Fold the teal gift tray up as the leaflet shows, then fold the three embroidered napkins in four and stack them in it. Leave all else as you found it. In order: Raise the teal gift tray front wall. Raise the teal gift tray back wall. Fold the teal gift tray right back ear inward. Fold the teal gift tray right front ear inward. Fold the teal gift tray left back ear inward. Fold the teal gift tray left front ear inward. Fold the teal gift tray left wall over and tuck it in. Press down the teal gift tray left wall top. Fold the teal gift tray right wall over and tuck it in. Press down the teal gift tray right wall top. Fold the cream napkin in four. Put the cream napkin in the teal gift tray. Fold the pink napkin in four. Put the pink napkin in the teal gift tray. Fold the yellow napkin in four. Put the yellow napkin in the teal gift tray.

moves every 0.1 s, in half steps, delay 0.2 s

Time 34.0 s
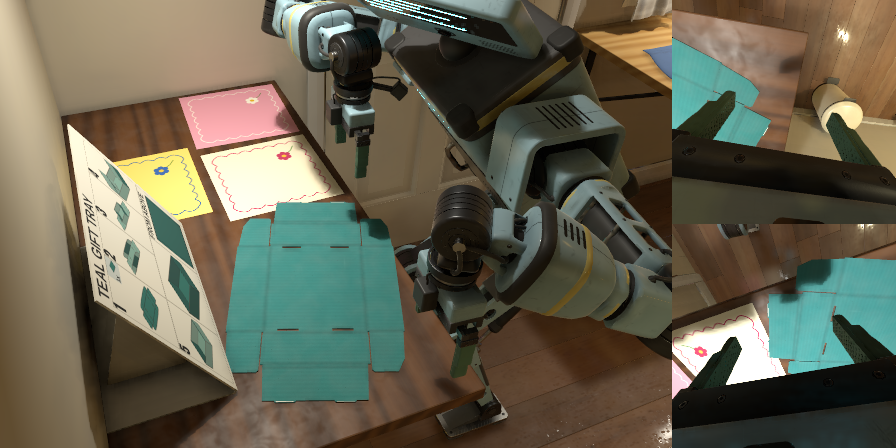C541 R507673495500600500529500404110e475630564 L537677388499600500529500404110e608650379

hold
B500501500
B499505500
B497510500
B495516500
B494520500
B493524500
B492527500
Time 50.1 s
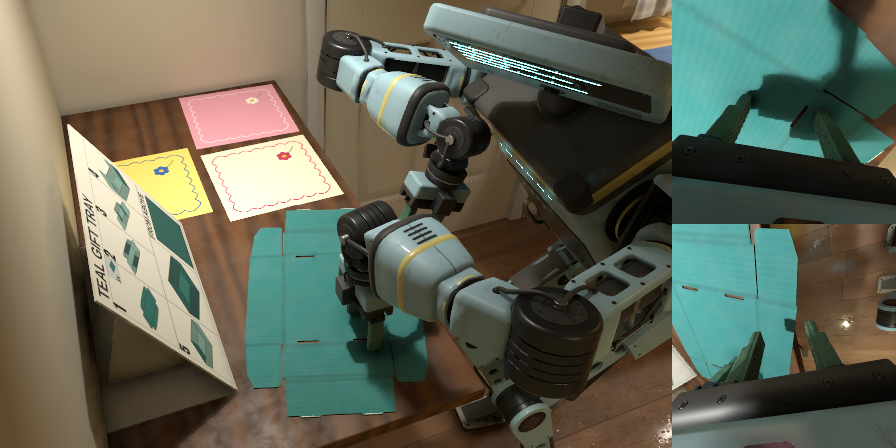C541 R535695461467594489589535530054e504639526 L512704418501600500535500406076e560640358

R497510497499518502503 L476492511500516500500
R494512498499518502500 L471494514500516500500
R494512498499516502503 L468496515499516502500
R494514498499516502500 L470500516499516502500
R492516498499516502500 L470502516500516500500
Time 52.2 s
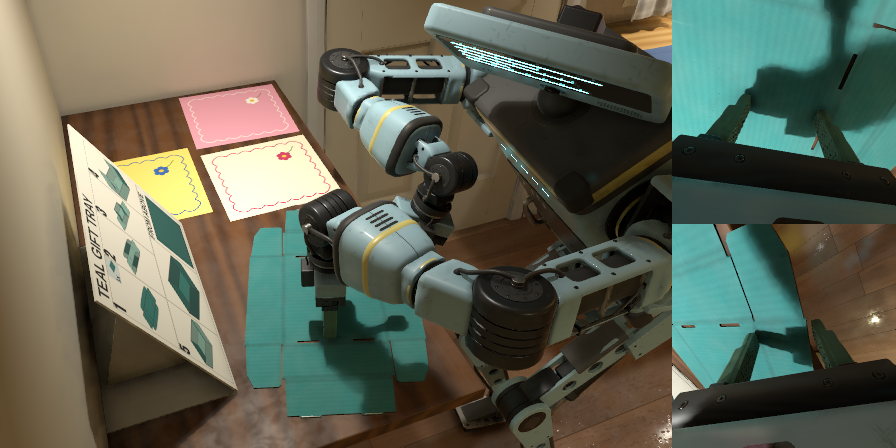C541 R527708460463593498593537506064e503647523 L498706424500600501505501400076e551643370

R498490499e503486497
R500488500
R500486500
R498486499
R496486499
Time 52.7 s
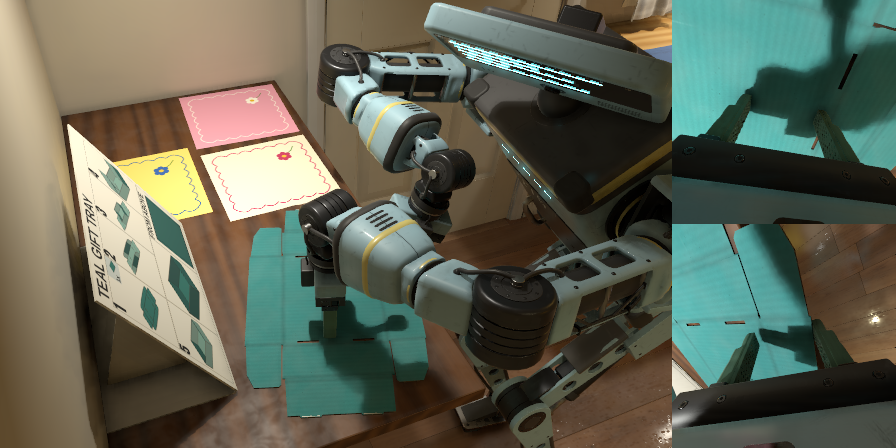C541 R527705460463593498593537506064e504644523 L498706425500600501505501400076e551643370

R496484499
R494482498
R492482500
R490480499
R488478498
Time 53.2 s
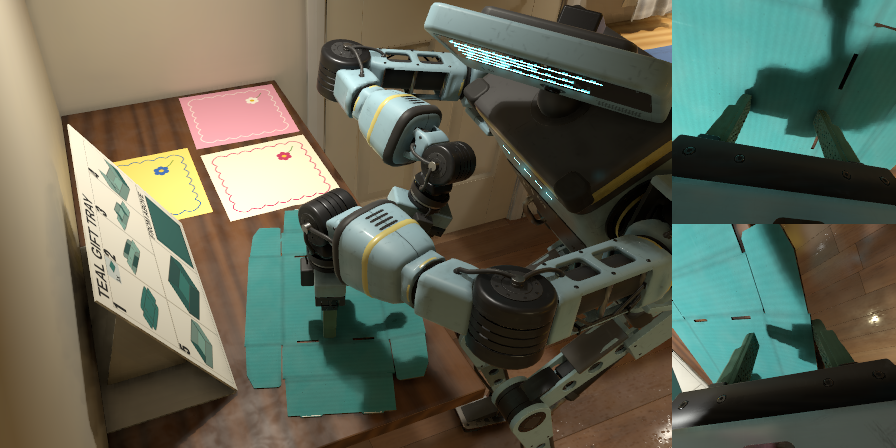C541 R526702460463593498593537506065e504642524 L497705425500600501506501400076e551643370

R486478498
R486480498
R484482497
R482482497
R480482496
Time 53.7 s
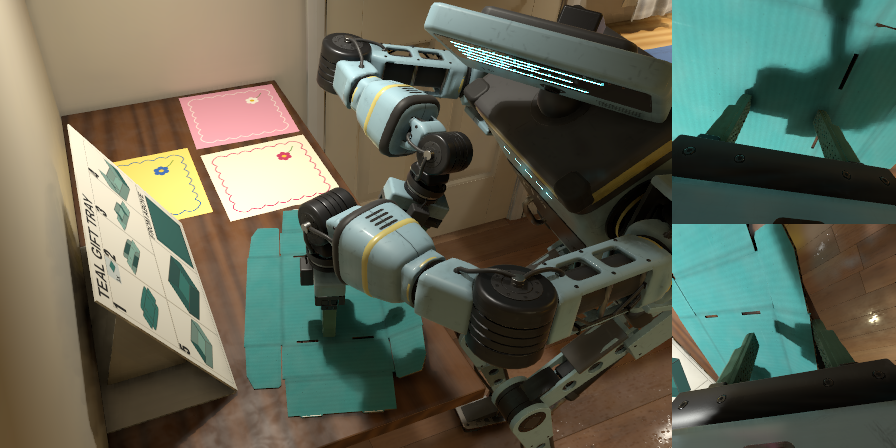C541 R524697460463593498593537506065e504639526 L497705425500600501506501400076e551643370

R480484496
R480486496
R478486497
R478488497
R480490496
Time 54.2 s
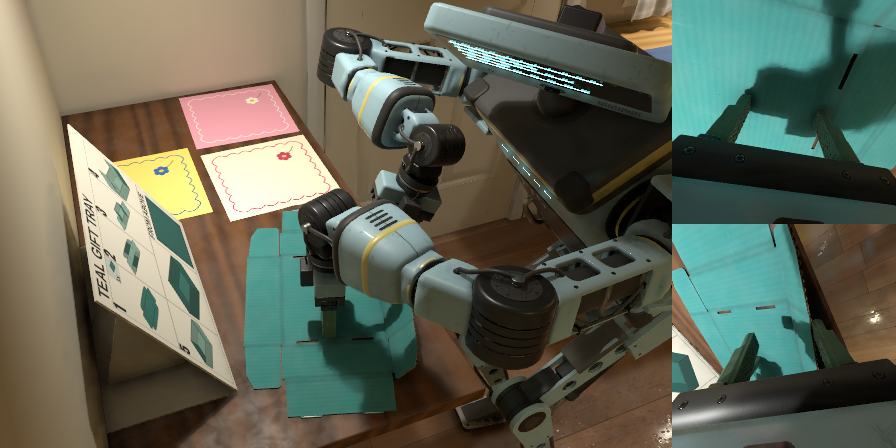C541 R519693460463593498593537506065e504638529 L497705424500600501506501400076e551643370

R480492496
R480494498
R480494498
R480496498
R480496496
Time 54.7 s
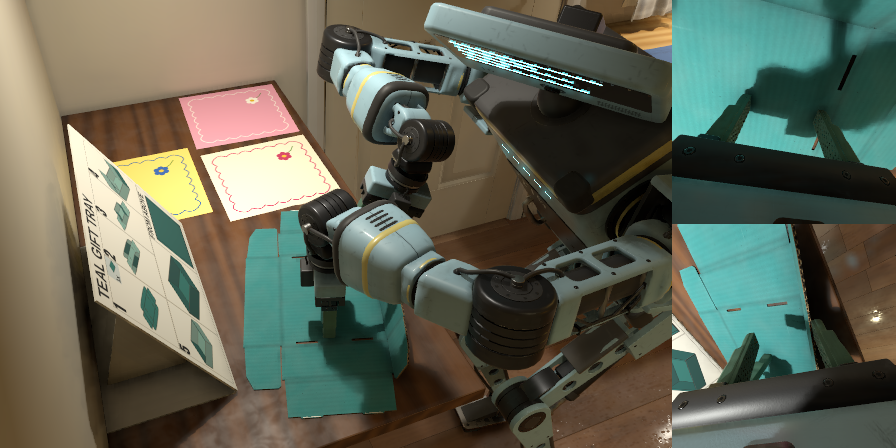C541 R515691460463593498593537506065e504637531 L497705425500600501506501400076e551643370

R478498496
R480500498
R480502498
R482502499
R482502497
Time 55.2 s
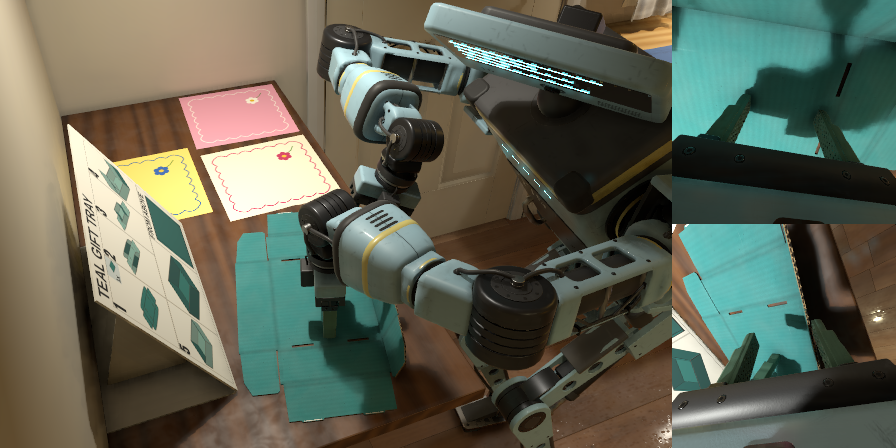C541 R510691459463593498593537506064e504638532 L497705424500600501506501400076e551643370

R484504497e501494504
R486506498e501494504
R490504499499502502500e500500500
R494502500
hold
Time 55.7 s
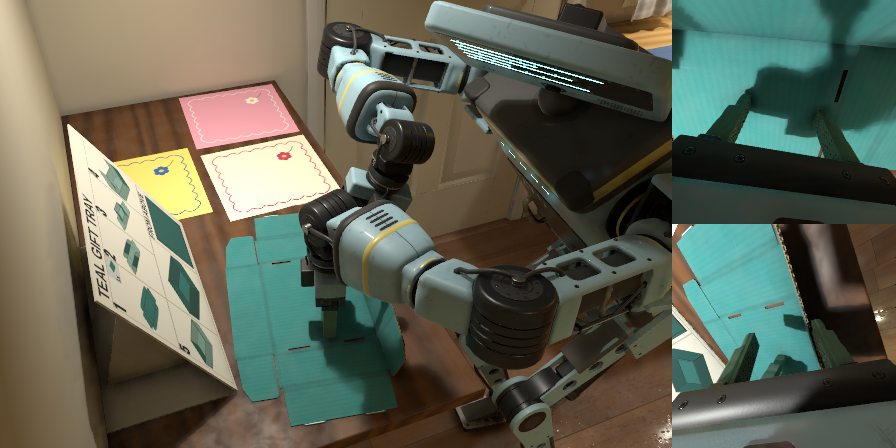C541 R507692459463593498593537506064e504637533 L497706424500600501506501400076e551643370

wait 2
L502508499
L502510499
L502512499
L502514499
R488498505494496498500 L502516499e499498502
R479496508491490495500 L502518499
R475496505497490495500
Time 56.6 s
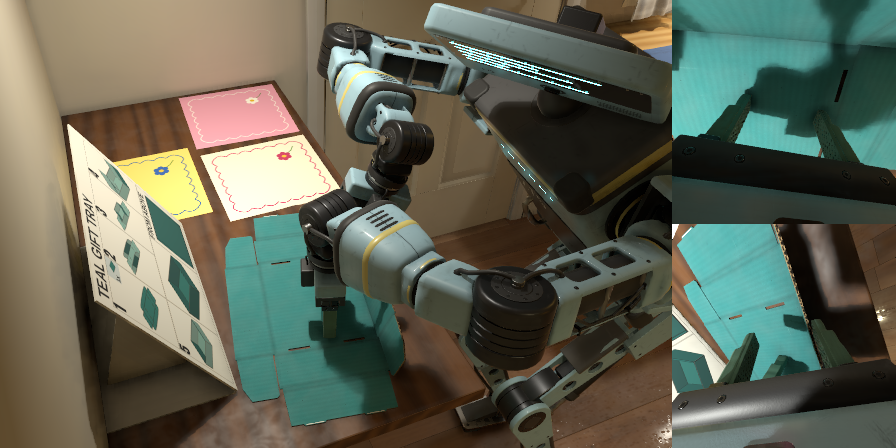C541 R507692459463593497593537506064e504638534 L497706425500600501506501400076e551643370

R478496497503490497500
R481498494503490497500
R481500494503490497500
R481500494505492497500
R481502494505492497500
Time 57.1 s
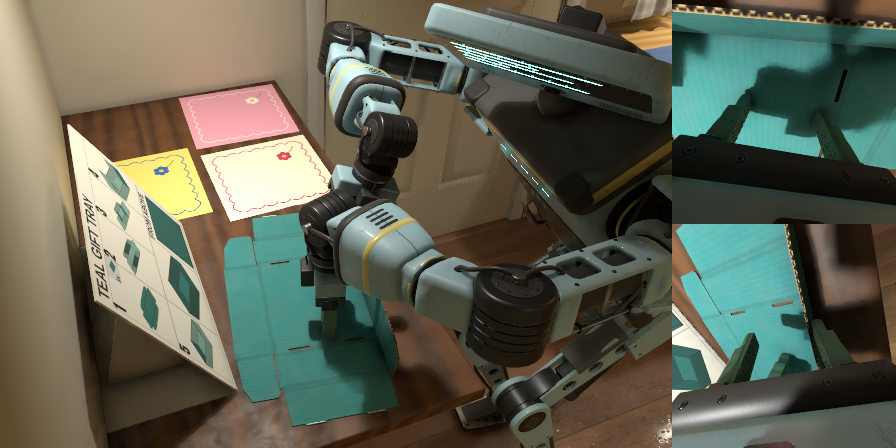C541 R502691459468594493593533514065e504639538 L497706425500600501506501400076e551642370

R482504497503494497500
R482504497501498496500
R482506497501500496500
R482506497501500496500
R484508497501500496500
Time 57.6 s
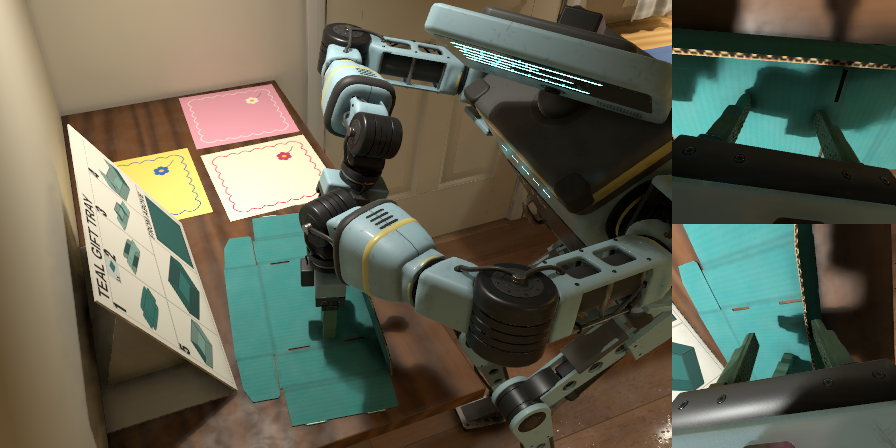C541 R498691458472596494594529520064e504640537 L497706425500600501506501400076e551642370

R484508497
R486508498501500496500
R488508498
hold
hold
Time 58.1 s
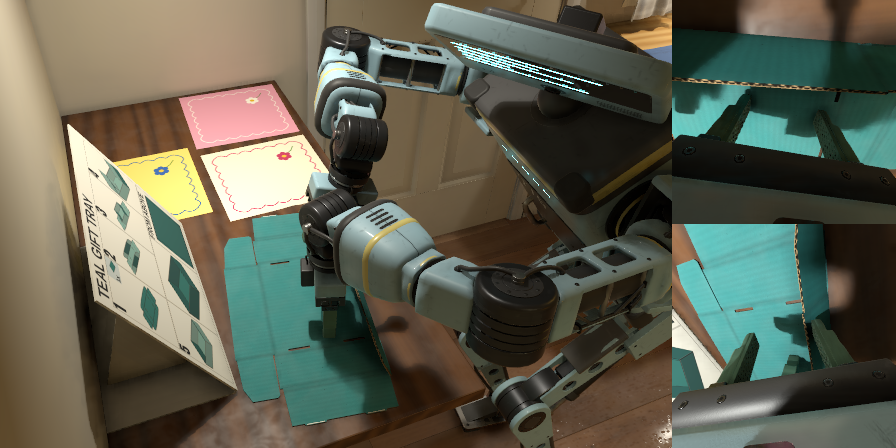C541 R495693457476597495595524520064e504641536 L497706425500600501506501400076e551642370

hold
R502502501
R508498502
R511494503
R513492504
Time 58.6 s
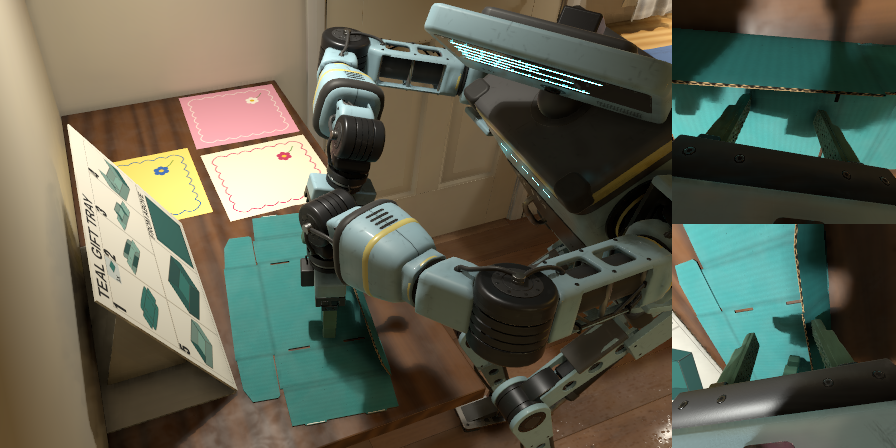C541 R496692457476597495595525520064e504641537 L497706425500600501506501400076e551642370

R511488503
R510484501
R510482501
R508482500
R506484502501500498500
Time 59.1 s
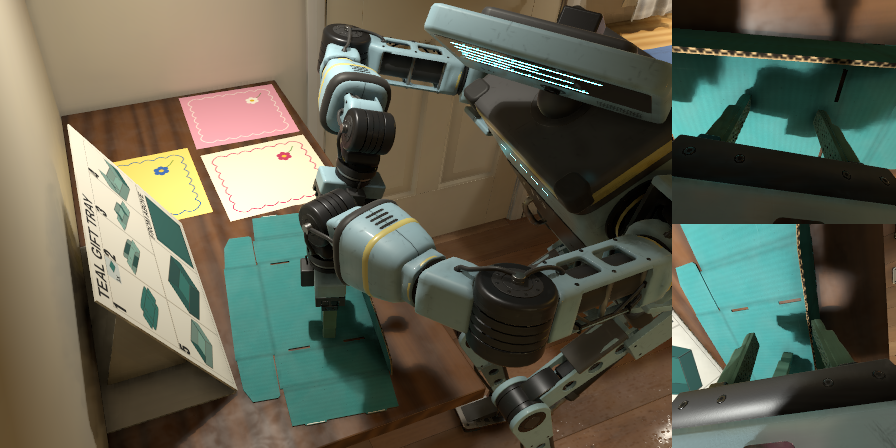C541 R500689458476597495595525520064e504639537 L497706425500600501506501400076e551642370

R504488501
R500494500
hold
R499500498
hold
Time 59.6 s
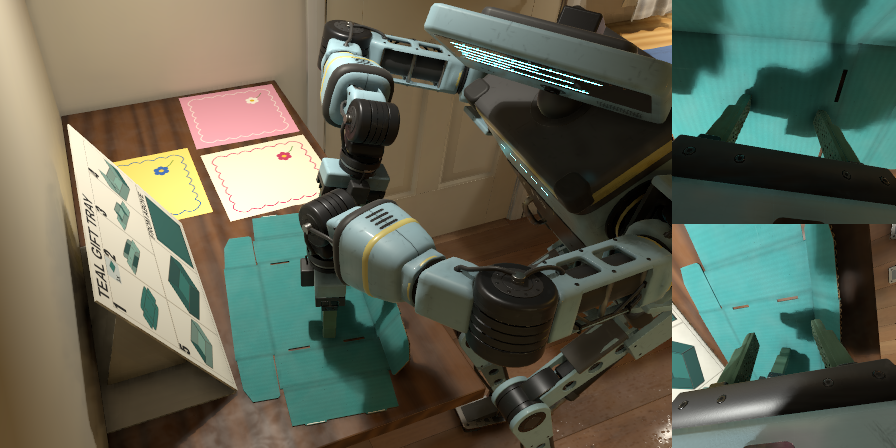C541 R501686459476597495595524520064e504638537 L497706425500600501506501400076e551642370

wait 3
R498502499
hold
hold
R502502501 L502514499
R508502500499500502500e500490500 L502508499
R516502503 L502500499
R522500504499500502500 L502494499
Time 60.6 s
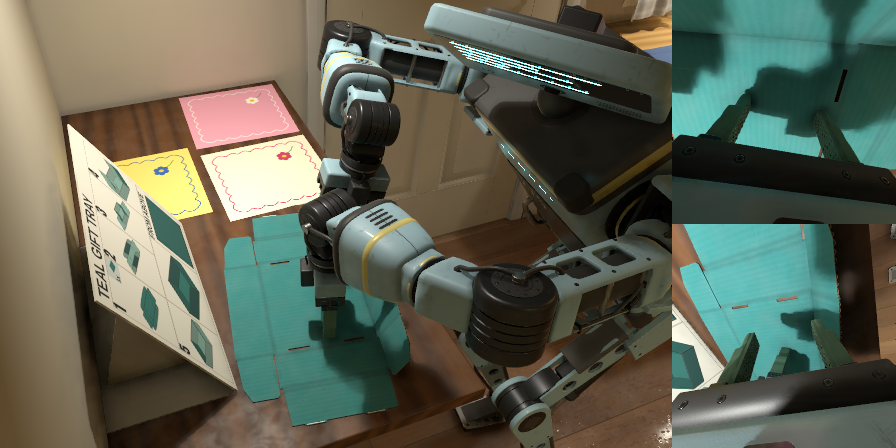C541 R502686459476597495595525520064e504637537 L497706425500600501506501400076e551642370

R522502504499500502500 L499492498498496499500
R522504504 L495492496499492502500
R519506506499500502500 L493498496500490500500
R517506505 L489500495500490500500
R518508503501500502500 L489500495500490500500
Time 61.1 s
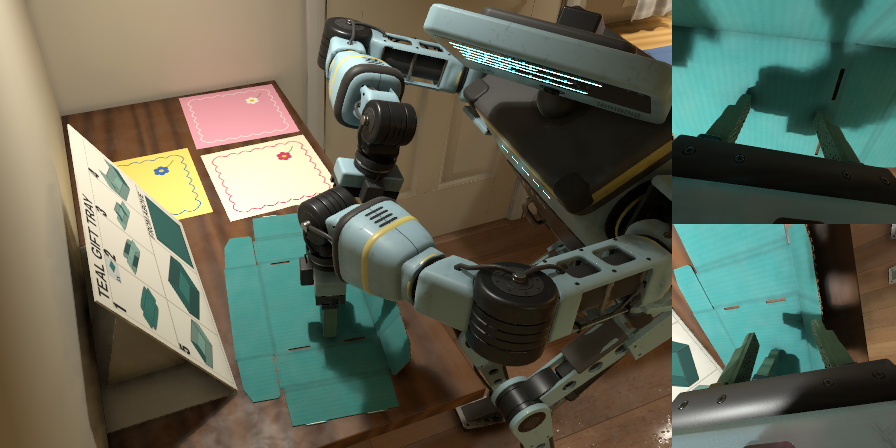C541 R507687460474596494594527520064e504636538 L497704424500600500511500401076e551642370

R516512503 L489500495500490500500
R514516502500500500500 L493500496500490500500
R510520503 L495502496500492500500
R502522501 L497508497
R496520499 L500516500500498500500
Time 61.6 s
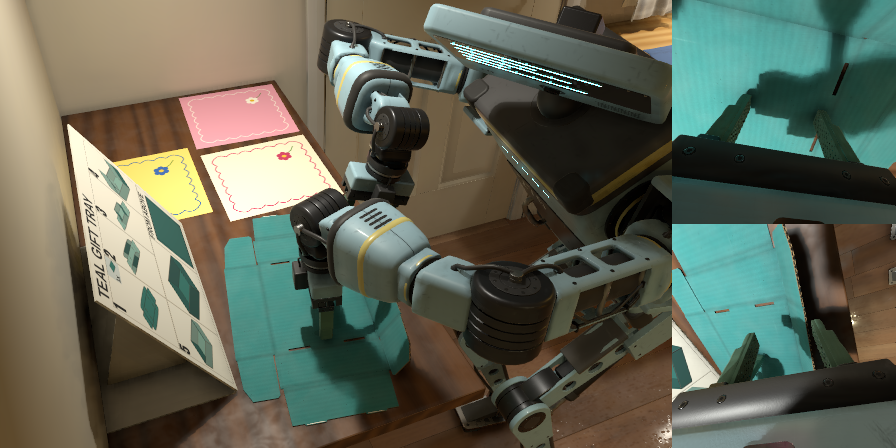C541 R511690461473596494594528520064e504638537 L494704423500600500520500402076e551642371

R494516498 L500518500
R492510498 L500518500
R484504497 L500518500
R476498495
R473494494
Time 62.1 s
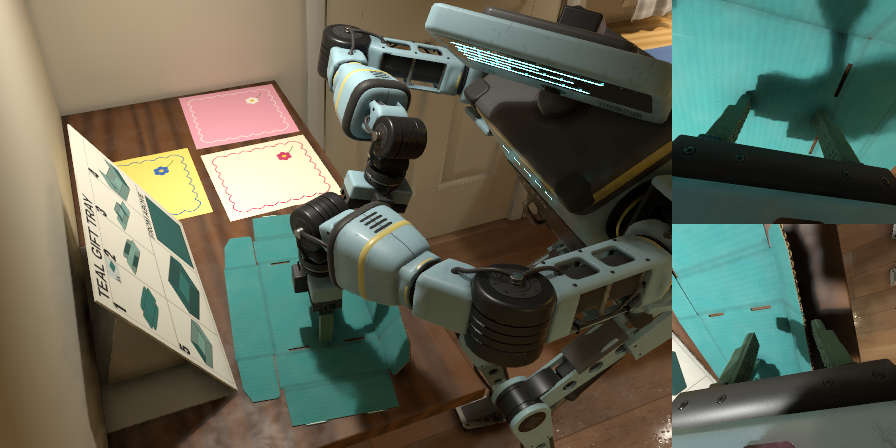C541 R509694460473596494594528520064e504640537 L494706422500600501521501402076e551643370

R471492493501500498500
R468494495501500496500
R470496495502500494500
R470500495502500492500e501494498
R471504493500500492500e501496498
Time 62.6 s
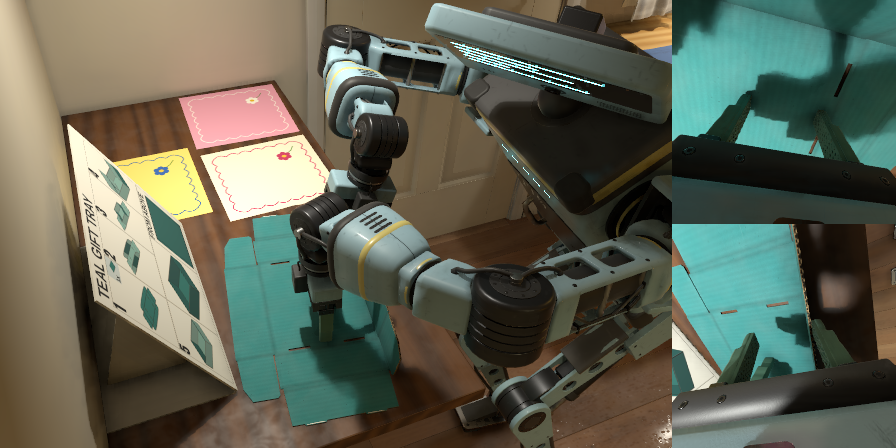C541 R502692459476597495595524520064e504641537 L494706422500600501521501402076e551643371

R471506493500500494500e499504496
R471510493502500494500
R473512494502500494500
R475516494502500494500
R476518495500500494500
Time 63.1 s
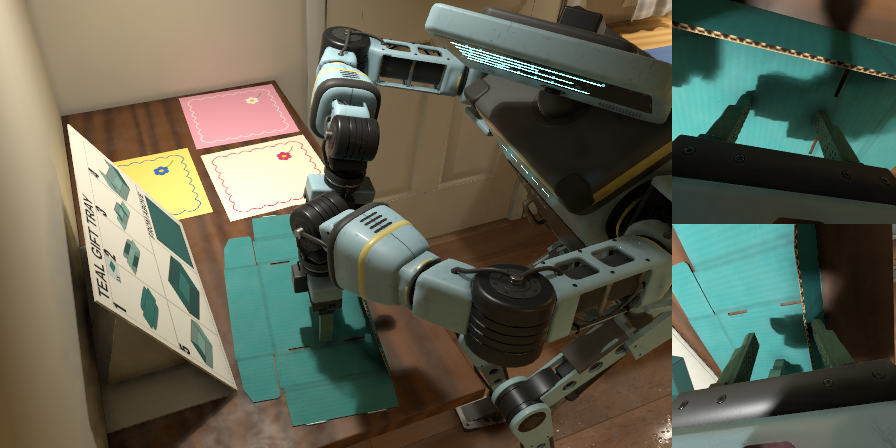C541 R495693457483599497596517521064e503641536 L494706422500600501521501402076e551643371

R478520496500500494500
R482520497502500494500
R484520497
R486518498501500498500
R486520498501502498500
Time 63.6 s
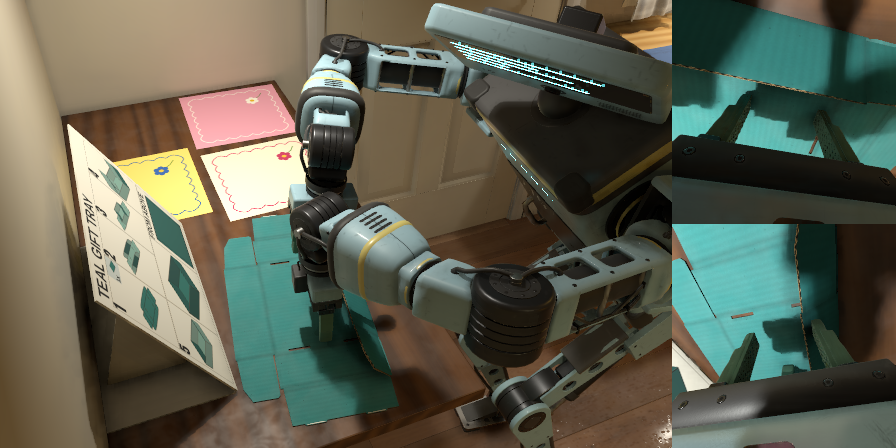C541 R491697456489599498597511521065e503644534 L494706422500600501521501402076e551643371

R486522498501502498500
R488522498
hold
hold
hold
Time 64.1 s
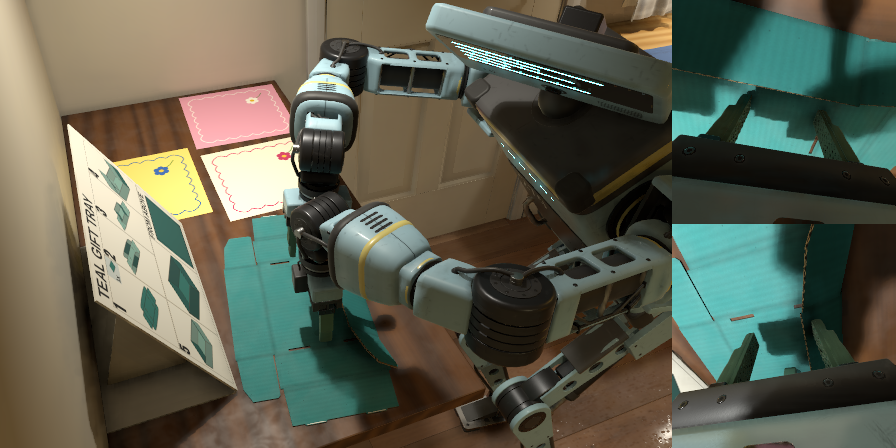C541 R490698456493600498598507521065e503646533 L494706422499600501521501402076e551643371

hold
hold
hold
hold
hold
